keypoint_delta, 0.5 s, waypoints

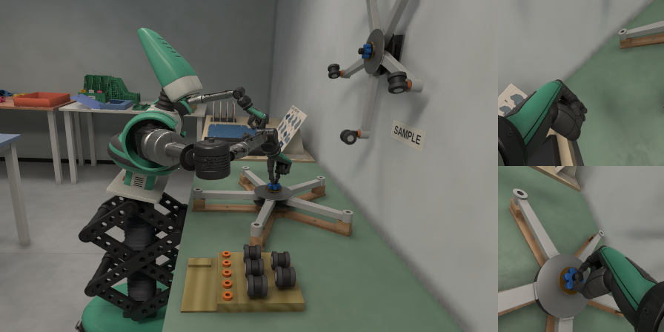R 127 459 1250, 0 100 0, 60 0 80, 7, tips 15 31 124, 16 62 126, 7 45 64, -10 41 57, -21 41 52. L 65 384 1720, 0 100 -1, -100 0 2, 0, tips 21 -44 80, 18 -48 125, 6 -44 74, -10 -40 66, -22 -39 60. Base. Camera 590, 2 31 95, 100 -6 0

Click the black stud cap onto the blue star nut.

R501496500495500496501500504t500497500i500503500m500500500r501500500l501499500 L498499501503500499503500499t499499500i500500500m501500500r500500500l500501500 B500500500
